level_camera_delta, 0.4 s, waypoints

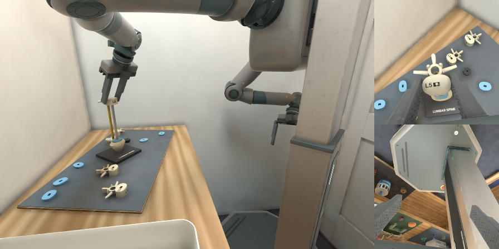R 518 425 915, -30 85 -44, 70 -12 -70, 128. L -313 133 756, -46 84 29, 54 0 84, 51. Base. Camera 1192, -1 31 95, 100 2 0

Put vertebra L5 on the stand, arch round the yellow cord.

R500500500 L500589500500500500492 B500500500
